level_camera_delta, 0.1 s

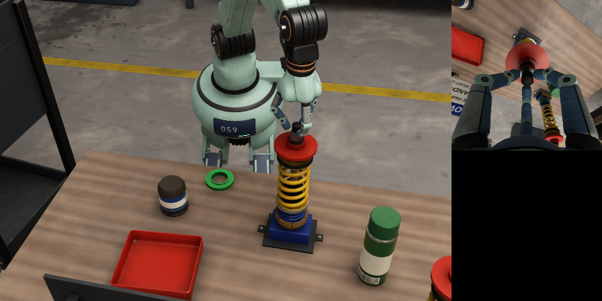R 131 716 913, 0 100 1, 97 1 -26, 27, tips 0 -22 146, 19 11 146, -19 11 146. Base. Camera 1097, -3 65 76, 100 4 0

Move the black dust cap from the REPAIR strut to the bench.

R500506500500500500477t500514494i482490491m518490491 B500500500
